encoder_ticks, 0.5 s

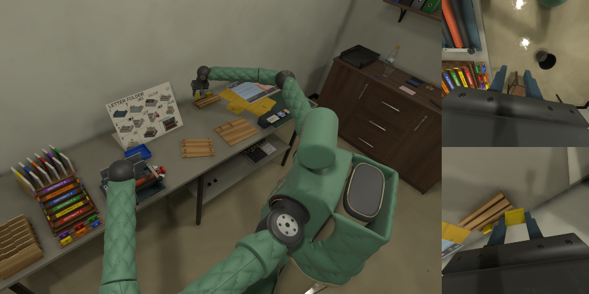R joints 93 57 -100 79 -100 70 -116, 936 -559 935, 28 -11 -95, 63 77 10, 39. L joints 103 74 -89 122 -80 99 -73, 611 405 1105, -1 0 -100, -85 53 1, 36. Torso joints 641. Base. Camera 107 756 2052, 29 -63 -72, -86 -50 9
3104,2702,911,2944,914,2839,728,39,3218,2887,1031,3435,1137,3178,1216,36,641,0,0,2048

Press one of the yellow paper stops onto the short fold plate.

3137,2651,916,3053,969,2952,1229,29,3218,2886,1036,3434,1139,3183,1216,36,638,0,0,2048
